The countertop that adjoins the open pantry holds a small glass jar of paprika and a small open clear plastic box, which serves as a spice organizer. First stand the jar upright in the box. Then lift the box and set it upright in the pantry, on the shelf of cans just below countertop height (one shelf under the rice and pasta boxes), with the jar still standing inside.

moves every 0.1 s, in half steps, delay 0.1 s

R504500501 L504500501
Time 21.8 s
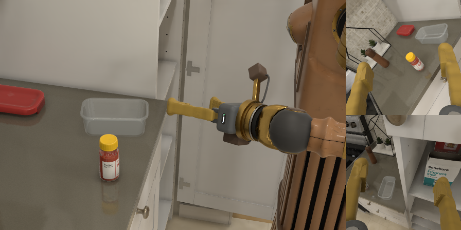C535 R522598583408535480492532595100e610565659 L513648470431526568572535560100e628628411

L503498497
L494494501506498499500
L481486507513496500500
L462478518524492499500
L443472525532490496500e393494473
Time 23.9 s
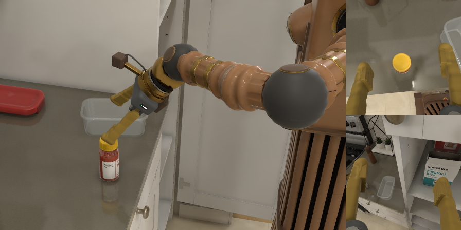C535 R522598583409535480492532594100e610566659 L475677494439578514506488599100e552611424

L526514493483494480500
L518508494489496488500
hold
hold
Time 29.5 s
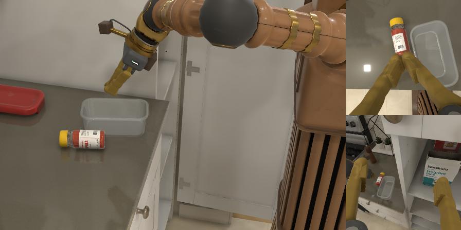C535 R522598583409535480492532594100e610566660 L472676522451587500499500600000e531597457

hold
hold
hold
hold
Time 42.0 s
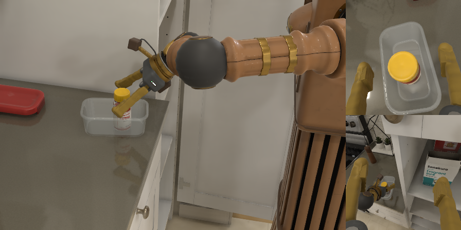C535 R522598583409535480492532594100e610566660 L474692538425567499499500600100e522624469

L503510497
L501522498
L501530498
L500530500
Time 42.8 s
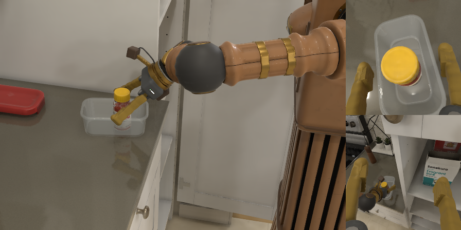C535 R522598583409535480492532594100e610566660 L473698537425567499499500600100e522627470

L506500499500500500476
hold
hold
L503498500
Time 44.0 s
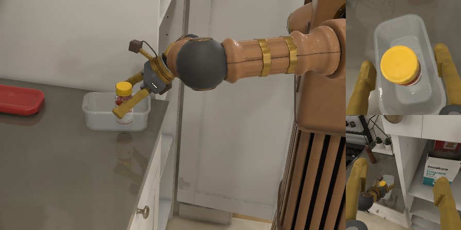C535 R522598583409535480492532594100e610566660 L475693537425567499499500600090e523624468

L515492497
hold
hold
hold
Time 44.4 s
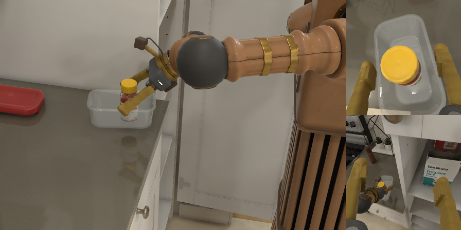C535 R522598583409535480492532594100e610566660 L478691537425567499499500600090e523623468

L510498498500506500500
L517498498500514500500
L525498498500522500500
L533498499500530500500
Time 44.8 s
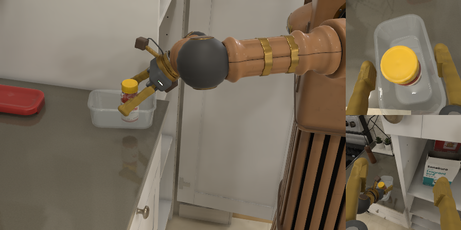C535 R522598583409535480492532594100e610566660 L478691537425567501502500600090e523623466

L539498496500538500500
L542498496500544500500
L545498496500548500500
L547498497500548500500
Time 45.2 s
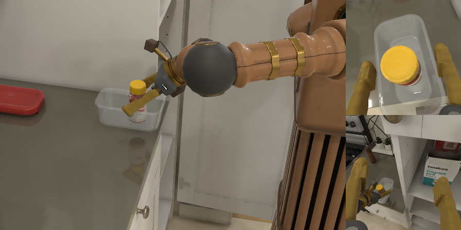C535 R522598583409535480492532594100e610566660 L485691536428566519525500597090e527621456

L548498499500548500500
L549498504500546500500
L553498508500544500500
L562498513500542500500
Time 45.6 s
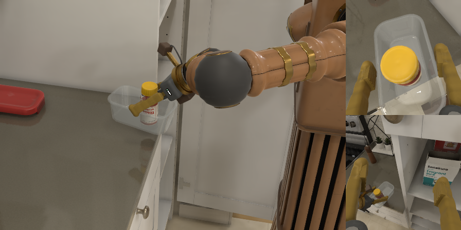C535 R522598583409535480492532594100e610566660 L491691536434566536548500588090e530620448

L584498531500540500500
L605500549498538499500
L618502568498536499500
L621504580498534499500
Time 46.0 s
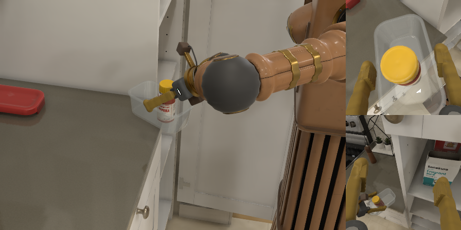C535 R522598583409535480492532594100e610566660 L503691541445566550568500574090e532620445

L610508592500530500500
L599514603500528500500
L581520615
L566526623500510500500
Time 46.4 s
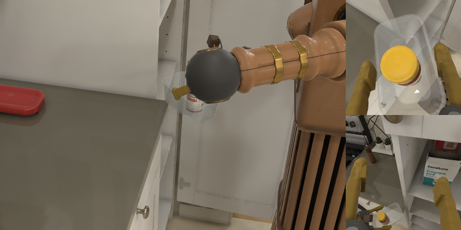C535 R522598583409535480492532594100e610566660 L521692556455567559580500560090e525624459

L552530627
L540532627
L530530619
L523528603
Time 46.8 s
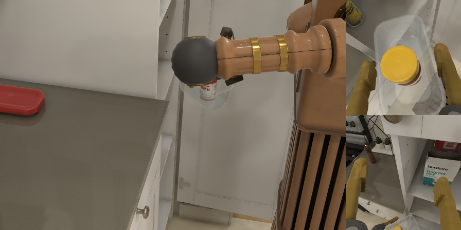C535 R522598583409535480492532594100e610566660 L530697577458567561582500557090e521631484

L519520581
L512516557
L507508532
hold
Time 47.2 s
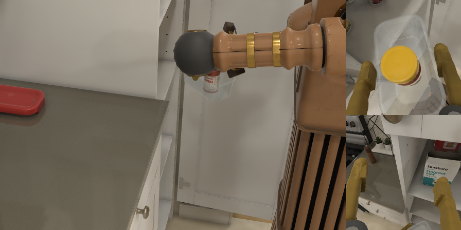C535 R522598584409535480492532594100e610566660 L533701592458567561582500557090e522636500

hold
hold
hold
hold
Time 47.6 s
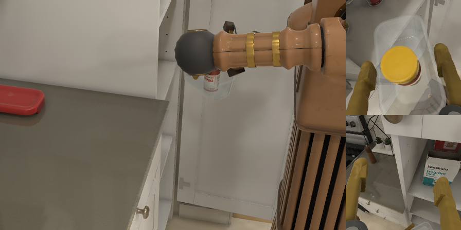C535 R522598583409535480492532594100e610566660 L534702594458567561582500557090e523637502

hold
L503500497
hold
hold
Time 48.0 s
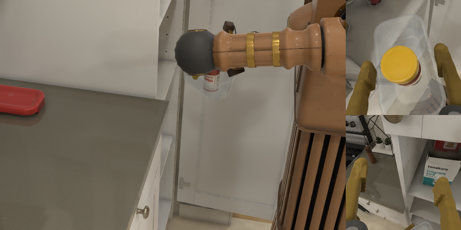C535 R522598583409535480492532594100e610566660 L533702594458567561582500557090e523637501

hold
L493508502500498500500
L479518506500494500500
L460532511500488500500
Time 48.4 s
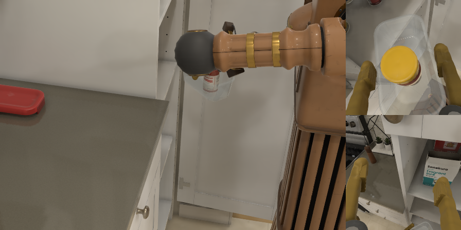C535 R522598583409535480492532594100e610566660 L532703594457567561582500557090e523638501

L445544516500482500500
L426556519500476500500
L414564522500472500500
L405564523500470500500
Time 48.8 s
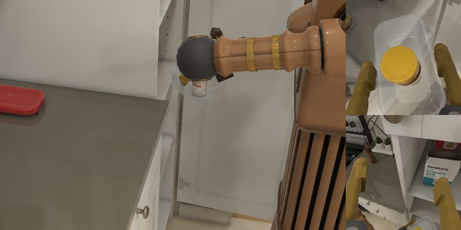C535 R522598583409535480492532594100e610566660 L524710597452567557577500564090e524642503

L400560523500470500500
L394550524500470500500
L389540524500468500500
L387528523502468501500
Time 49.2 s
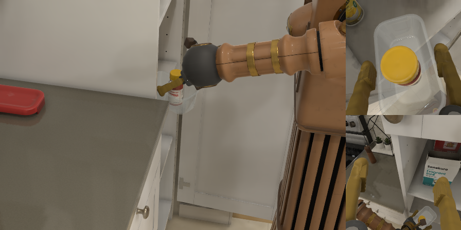C535 R522598583409535480492532594100e610566660 L506721601443567548564500577090e528649509

L388518521502470501500
L401510516500474500500
L413504513500478500500
L435500509500482500500
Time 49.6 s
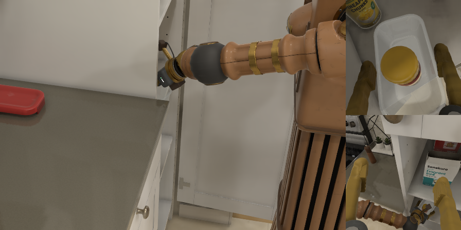C535 R522598583409535480492532594100e610566660 L487726605436567537550500587090e532652518

L456498505499488502500
L479496500499492502500
hold
hold
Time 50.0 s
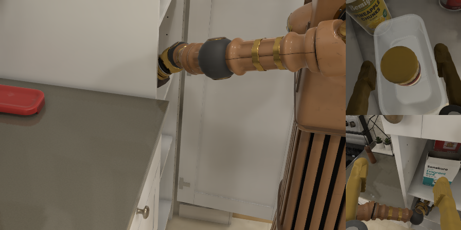C535 R522598583409535480492532594100e610566660 L477726607433567531542500591090e537653525

hold
hold
hold
hold
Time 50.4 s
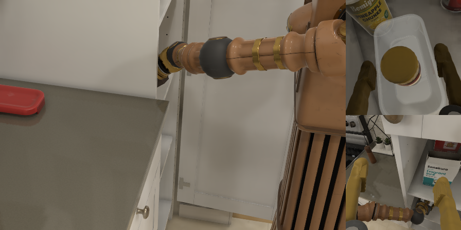C535 R522598583409535480492532594100e610566660 L476726607432567530541501591090e537653526

hold
L508494496
hold
hold
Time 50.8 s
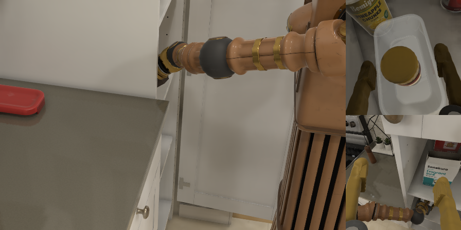C535 R522598583409535480492532594100e610566660 L476726607432567530542501591090e537653526

hold
hold
L508506494
L509516492
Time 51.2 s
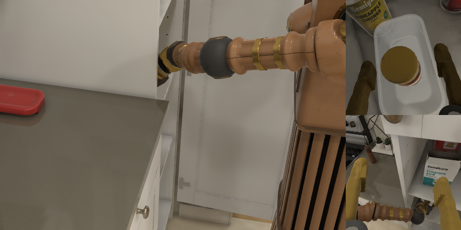C535 R522598583409535480492532594100e610566660 L476726608432567530542501591090e537653526

L509520492
L508516491500500500500
L508512491
L509510492
